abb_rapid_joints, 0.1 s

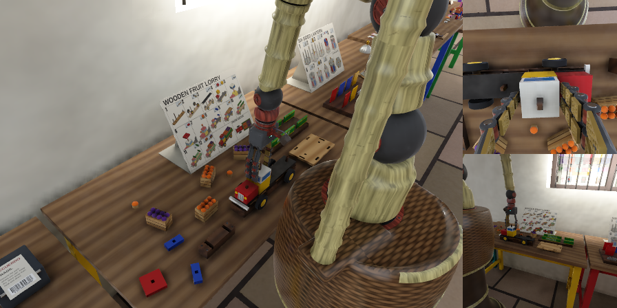R joints 2 13 47 110 1 10 -19, 410 -12 131, 0 0 -100, -28 96 0, 68. Torso joints 384. Base. Camera -237 570 871, 64 -46 -62, -55 -83 4
MoveAbsJ [2.1,12.7,47.0,110.3,0.6,9.7,-19.0], vmax, fine, tool0;
g_MoveTo 67.7;
Set_torso [383.9];
Set_base [0.0,0.0,0.0];

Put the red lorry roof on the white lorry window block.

MoveAbsJ [2.1,11.7,46.6,111.0,0.5,10.5,-19.0], vmax, fine, tool0;
